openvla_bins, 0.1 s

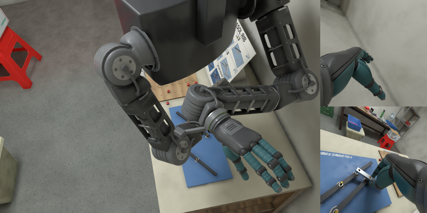R 162 24 1196, 6 57 82, -91 -31 29, 1, tips 15 36 125, 16 60 125, 7 44 71, -10 41 62. L 207 152 531, 53 85 1, -21 12 97, 96, tips 15 12 123, 21 -106 124, 4 -106 125, -13 -107 122. Base. Camera 1048, -11 -56 -82

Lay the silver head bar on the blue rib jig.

128 129 129 128 128 128 0 128 128 128 127 129 128 128 128 128 128 128 128 128 128 128 128 128 128 255 128 128 128 128 128 128 128 128 128 128 128 128 128 128 128
